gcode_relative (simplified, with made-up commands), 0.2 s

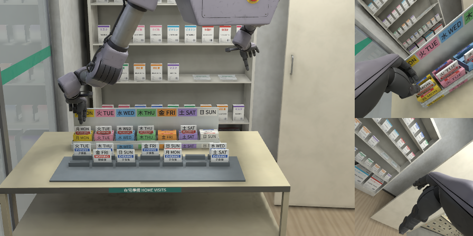R 768 -442 308, 25 -39 -89, 82 -40 41, 96, tips 15 -12 123, 26 105 124, 5 106 125, -16 106 122, -40 102 103. L 532 431 134, 8 -1 -100, -96 27 -8, 11, tips 15 -34 124, 22 -60 125, 5 -60 125, -11 -41 63, -27 -38 56. Base. Camera -1300 515 700, 92 -26 -30, -27 -96 0

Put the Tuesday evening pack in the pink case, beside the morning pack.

T2 G91 G1 X0.3 Y-0.1 Z0.9 A0.0 B0.0 C0.0 S11.1
T2 M100 (ring) 0.3 0.8 1.1
T2 M100 (little) 0.3 0.1 1.6
